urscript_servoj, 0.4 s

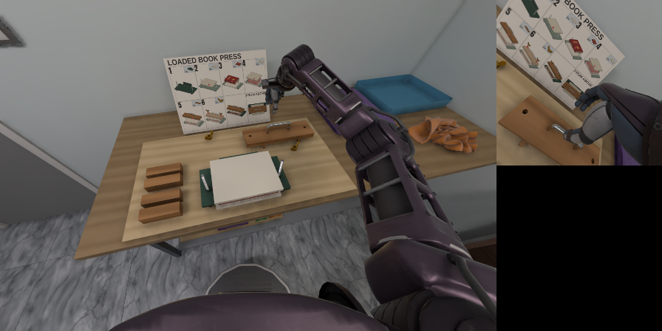R joints 79 25 -61 70 -125 75 -153, 664 -103 179, 0 1 -100, 98 20 0, 44, tips 13 11 105, 20 67 105, 5 68 105, -8 34 56, -18 33 50. Torso joints 636. Base. Camera 129 -7 529, 60 -1 -80, -2 -100 0
servoj([1.3763, 0.4371, -1.0664, 1.2229, -2.1855, 1.3133, -2.6640])
rq_move(117)
set_thumb([0.013, 0.011, 0.105])
set_index([0.020, 0.067, 0.105])
set_middle([0.005, 0.068, 0.105])
set_ring([-0.008, 0.034, 0.056])
set_little([-0.018, 0.033, 0.050])
set_torso([0.636])
set_base([0.000, 0.000, 0.0000])

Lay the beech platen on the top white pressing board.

servoj([1.3767, 0.4380, -1.0671, 1.2316, -2.1877, 1.3171, -2.6581])
set_index([0.020, 0.068, 0.105])
set_ring([-0.008, 0.034, 0.055])
set_little([-0.018, 0.033, 0.049])
set_base([0.025, -0.035, 0.0193])
